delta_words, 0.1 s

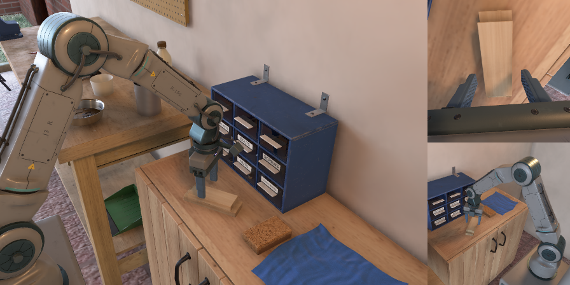R -25 654 808, 1 100 0, -41 0 -91, 68. Camera 716, -1 54 84, 100 1 0

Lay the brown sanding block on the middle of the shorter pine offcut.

R right 15 up 24 near 17 ccw 9 open 20
